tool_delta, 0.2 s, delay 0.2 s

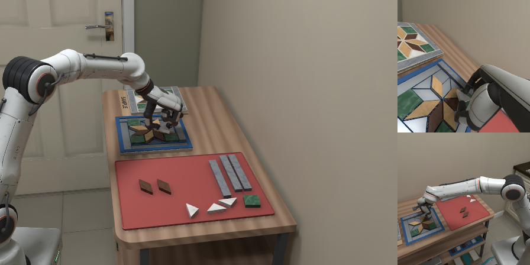R -75 840 1450, -1 100 0, 91 1 41, 13, tips 25 42 155, 25 88 157, 9 64 89, -15 61 79, -31 59 72. Base. Camera 891, 3 50 86, 100 -6 0

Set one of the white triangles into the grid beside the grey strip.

R532538509499500520487t500507497i501493497m500500500r500500500l501500501
